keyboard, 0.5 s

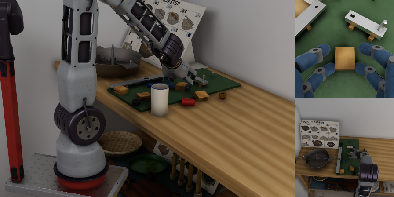R 137 617 1651, 26 72 65, 94 -2 -35, 45, tips 18 -30 147, 18 31 146, -18 24 147, -18 -24 147. Camera 656, 1 38 92, 100 -2 0

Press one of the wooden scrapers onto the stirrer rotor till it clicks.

> x1 middle 0 -4 -1 ring 0 4 -1
